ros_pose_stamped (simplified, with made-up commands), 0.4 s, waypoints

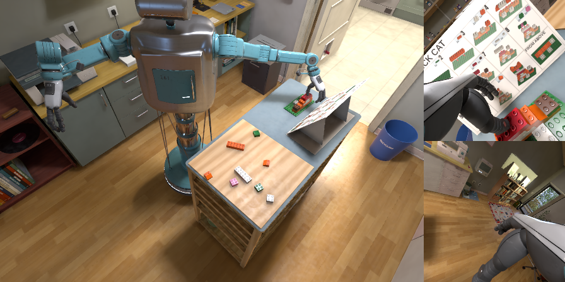R 476 -321 441, 0 0 -100, 100 0 0, 96, tips 15 -12 123, 21 106 124, 4 106 125. L -78 757 96, -2 -1 -100, -72 -70 2, 55, tips 15 -10 124, 24 -80 125, 6 -80 125. Base. Camera 1047 257 1099, -60 -5 -80, -8 100 -1
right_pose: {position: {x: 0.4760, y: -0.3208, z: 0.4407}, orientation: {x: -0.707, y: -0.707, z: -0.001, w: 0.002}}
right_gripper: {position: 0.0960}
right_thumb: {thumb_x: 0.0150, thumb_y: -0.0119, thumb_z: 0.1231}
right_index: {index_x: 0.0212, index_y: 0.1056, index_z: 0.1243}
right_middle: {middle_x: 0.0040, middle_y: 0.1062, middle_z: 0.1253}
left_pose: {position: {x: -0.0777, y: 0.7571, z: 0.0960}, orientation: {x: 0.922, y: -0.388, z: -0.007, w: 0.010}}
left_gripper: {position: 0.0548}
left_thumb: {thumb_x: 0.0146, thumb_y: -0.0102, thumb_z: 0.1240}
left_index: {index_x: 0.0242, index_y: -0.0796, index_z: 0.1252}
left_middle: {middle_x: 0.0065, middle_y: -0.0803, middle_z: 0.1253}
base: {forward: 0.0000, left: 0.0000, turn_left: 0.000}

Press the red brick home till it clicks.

right_pose: {position: {x: 0.4759, y: -0.3181, z: 0.4418}, orientation: {x: -0.707, y: -0.707, z: 0.000, w: 0.001}}
left_pose: {position: {x: -0.0801, y: 0.7543, z: 0.1013}, orientation: {x: 0.922, y: -0.388, z: 0.000, w: 0.001}}
left_gripper: {position: 0.0469}
left_thumb: {thumb_x: 0.0166, thumb_y: -0.0182, thumb_z: 0.1250}
left_index: {index_x: 0.0242, index_y: -0.0794, index_z: 0.1252}
left_middle: {middle_x: 0.0064, middle_y: -0.0804, middle_z: 0.1252}
base: {forward: 0.0001, left: -0.0001, turn_left: 0.000}
